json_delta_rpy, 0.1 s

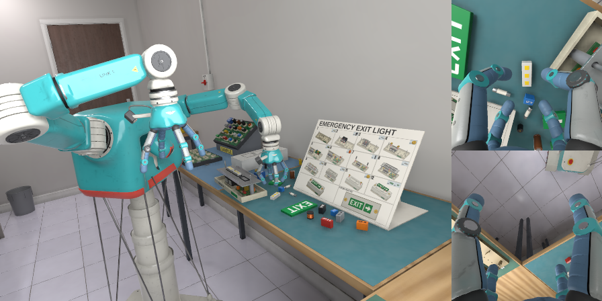R 383 -395 311, 0 1 -100, 64 77 1, 126, tips 0 -73 123, 72 0 123, 0 72 123, -72 0 123. L 527 92 73, -1 0 -100, -93 -38 0, 54, tips 0 34 123, 34 0 123, 0 -34 123, -33 0 123. Base. Camera 698 -989 486, -30 92 -25, 95 28 -11

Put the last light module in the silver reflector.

{"left": {"position": {"x": 0.5, "y": 0.3, "z": -4.3}, "grip": 0.41, "thumb": {"thumb_x": 0.0, "thumb_y": -1.7, "thumb_z": 0.3}, "index": {"index_x": -1.7, "index_y": 0.0, "index_z": 0.1}, "middle": {"middle_x": 0.0, "middle_y": 2.1, "middle_z": 0.0}, "ring": {"ring_x": 1.9, "ring_y": 0.0, "ring_z": 0.3}}}
